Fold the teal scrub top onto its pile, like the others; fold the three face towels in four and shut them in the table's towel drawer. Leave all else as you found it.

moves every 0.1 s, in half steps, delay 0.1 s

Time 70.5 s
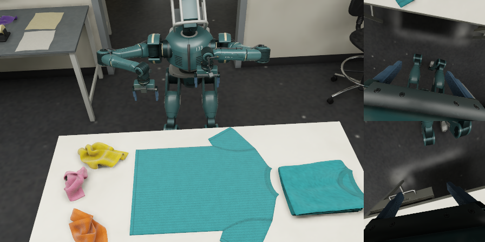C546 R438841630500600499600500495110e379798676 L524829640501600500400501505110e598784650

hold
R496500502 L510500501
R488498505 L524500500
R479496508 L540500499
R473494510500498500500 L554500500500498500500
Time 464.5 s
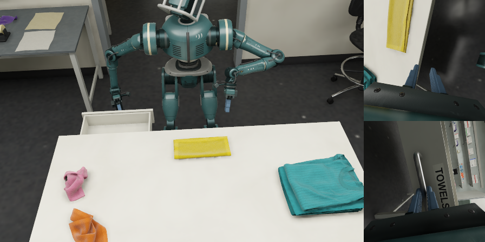C546 R387905665528514405500401485013e382822720 L551855615487583446499554584029e625812678

R500496524
R500496524
R500496524
R499494523
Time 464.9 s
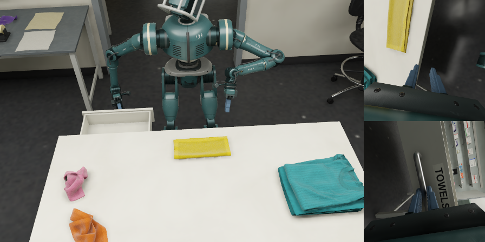C546 R387905667528514405500401485013e382822721 L551855615487583446499554584029e625812678

R499496523
R500496522
R500496524
R500496524
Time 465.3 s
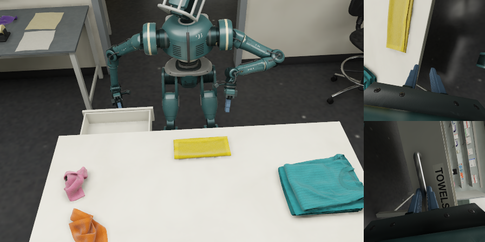C546 R387905670528514405500401485013e383822722 L551855615487583446499554584029e625812678

R500494524
R500494524
R500496524
R500496524
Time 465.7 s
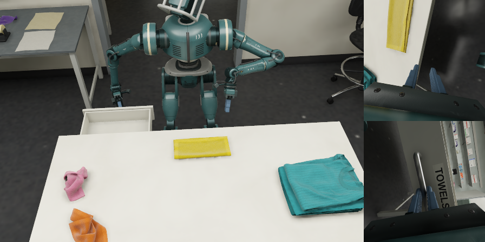C546 R387905672528514405500401485013e383822723 L551855615487583446499554584029e625812678

R500496522
R500496522
hold
hold
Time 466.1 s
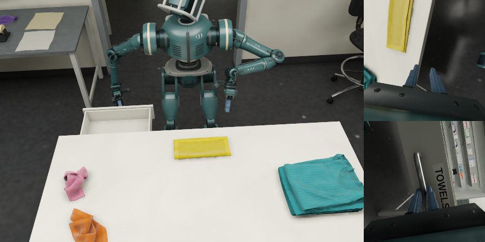C546 R387905674528514405500401486013e384823723 L551855615487583446499554584029e625812678

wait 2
R500496514
R501494519
R501494523498500501500
R500494524
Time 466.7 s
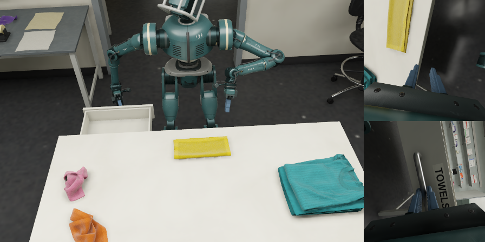C546 R387905675528514405500401486013e384823724 L551855615487583446499554584029e625812678

R500494524
R500494524
R500494524
R500494524
